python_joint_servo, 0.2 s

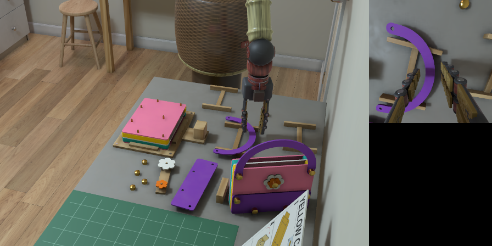R joints 28 45 34 67 1 35 3, 612 -301 50, -1 1 -100, 52 85 0, 44. Torso joints 357. Base. Camera 1582 -1210 973, -69 45 -57, 55 84 0
arm.servo_j([0.482, 0.789, 0.586, 1.165, 0.012, 0.612, 0.055])
arm.gripper.move(0.044)
torso.move(0.357)
base.move(0.000, 0.000, 0.000)

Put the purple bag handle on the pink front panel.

arm.servo_j([0.482, 0.805, 0.591, 1.158, 0.012, 0.595, 0.053])
